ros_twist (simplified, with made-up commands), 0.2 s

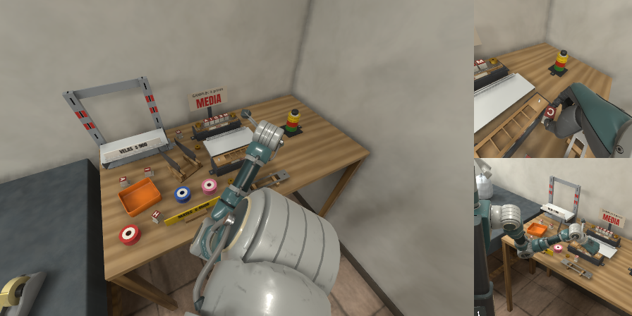R 165 -645 908, 36 -16 -92, -43 -90 -1, 10, tips 16 29 124, 16 62 125, 7 45 63, -11 43 56, -22 42 51. Base. Head -72 47. Camera 77 -81 1446, 22 -65 -73, -95 -32 0

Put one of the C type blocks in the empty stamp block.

twist: {linear: {x: 0.047, y: 0.012, z: 0.008}, angular: {x: 0.01, y: 0.02, z: 0.71}}
gripper: {position: 0.000}
thumb: {thumb_x: 0.000, thumb_y: 0.000, thumb_z: 0.000}
index: {index_x: 0.000, index_y: 0.000, index_z: 0.000}
middle: {middle_x: 0.000, middle_y: 0.000, middle_z: 0.000}
ring: {ring_x: 0.000, ring_y: 0.000, ring_z: 0.000}
little: {little_x: 0.000, little_y: 0.000, little_z: 0.000}
cmd_vel: {linear: {x: 0.000, y: 0.000}, angular: {z: 0.00}}
head: {pan: 0.00, tilt: 0.00}
